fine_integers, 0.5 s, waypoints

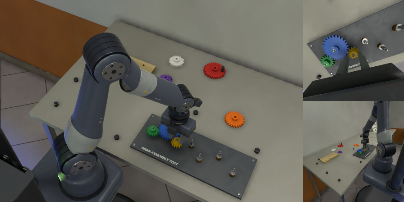R 341 -210 67, 0 -1 -100, -7 -100 0, 32. Base. Camera -330 -480 1177, 54 30 -78, 49 -87 0
34126,-20985,6733,31346,-1166,76,3185,0,0,0

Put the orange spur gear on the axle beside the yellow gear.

40067,-24878,9803,31333,-1303,94,3785,-5,-4,0
